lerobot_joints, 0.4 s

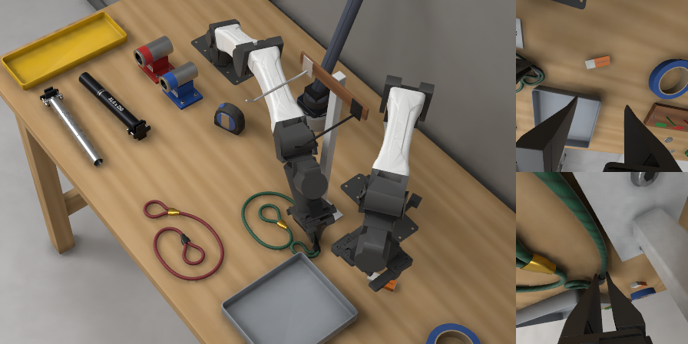R joints 70 61 41 43 82 0, 240 278 15, 5 58 -81, -96 25 12, 14. L joints -37 -2 102 77 91 -35, 232 466 139, 2 4 -100, -3 100 4, 75. Camera 1035 1000 1597, -40 -47 -79, -78 62 3
{"right_j1.pos": 70.4, "right_j2.pos": 61.0, "right_j3.pos": 41.4, "right_j4.pos": 42.8, "right_j5.pos": 81.6, "right_j6.pos": -0.3, "right_grip.pos": 19, "left_j1.pos": -37.0, "left_j2.pos": -1.8, "left_j3.pos": 102.2, "left_j4.pos": 77.4, "left_j5.pos": 91.1, "left_j6.pos": -35.2, "left_grip.pos": 100}

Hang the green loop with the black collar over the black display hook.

{"right_j1.pos": 70.3, "right_j2.pos": 61.1, "right_j3.pos": 41.1, "right_j4.pos": 42.8, "right_j5.pos": 81.6, "right_j6.pos": -0.5, "right_grip.pos": 0, "left_j1.pos": -37.0, "left_j2.pos": -1.8, "left_j3.pos": 102.2, "left_j4.pos": 77.4, "left_j5.pos": 91.1, "left_j6.pos": -35.2, "left_grip.pos": 100}
